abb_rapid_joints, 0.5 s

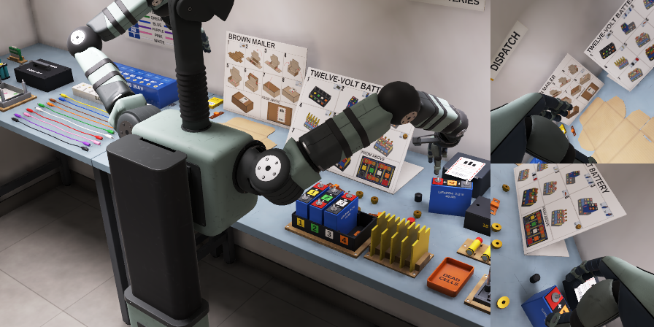R joints 131 35 6 77 -6 -31 -58, 604 -338 167, 0 1 -100, 83 56 0, 47, tips 13 9 105, 20 69 106, 5 69 106, -8 34 55. L joints 170 60 50 103 84 -19 -53, 434 358 401, 0 0 -100, -100 0 0, 81, tips 13 10 103, 18 -89 104, 3 -89 105, -11 -90 102. Torso joints 740. Base. Camera -886 -959 1087, 65 57 -50, 63 -77 -6
T_ROB_R: MoveAbsJ [131.0,35.3,6.0,77.4,-6.5,-30.9,-58.3], vmax, fine, tool0;
T_ROB_R: g_MoveTo 47.5;
T_ROB_R: Set_thumb [13.1,8.9,104.5];
T_ROB_R: Set_index [20.2,69.1,105.6];
T_ROB_R: Set_middle [5.2,68.9,105.5];
T_ROB_R: Set_ring [-8.5,33.9,55.3];
T_ROB_L: MoveAbsJ [169.9,59.8,50.3,103.2,84.3,-19.2,-52.9], vmax, fine, tool0;
T_ROB_L: g_MoveTo 80.6;
T_ROB_L: Set_thumb [12.6,10.3,103.3];
T_ROB_L: Set_index [17.7,-89.0,104.3];
T_ROB_L: Set_middle [3.4,-89.5,105.3];
T_ROB_L: Set_ring [-10.5,-90.1,102.1];
Set_torso [740.0];
Set_base [0.0,0.0,0.0];

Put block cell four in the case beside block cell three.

T_ROB_R: MoveAbsJ [118.1,33.8,10.7,62.1,-4.8,-29.2,-50.2], vmax, fine, tool0;
T_ROB_R: g_MoveTo 47.6;
T_ROB_R: Set_thumb [13.2,9.0,104.5];
T_ROB_R: Set_index [20.2,69.5,105.8];
T_ROB_R: Set_middle [5.2,69.3,105.5];
T_ROB_R: Set_ring [-8.5,33.9,54.9];
T_ROB_L: MoveAbsJ [170.1,59.9,50.3,103.3,84.5,-19.3,-52.9], vmax, fine, tool0;
Set_base [0.1,0.2,0.0];
